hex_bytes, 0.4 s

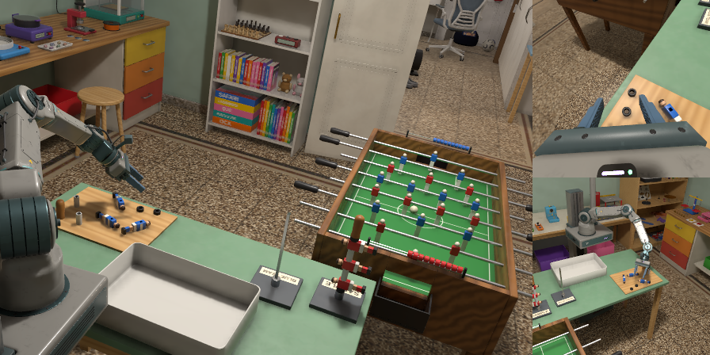R -293 896 1558, 68 71 20, 28 0 -96, 63. Base. Camera 1011, 7 46 88, 99 -15 0

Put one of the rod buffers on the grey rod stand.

5EB86EA4A7F98027FEA56800800800
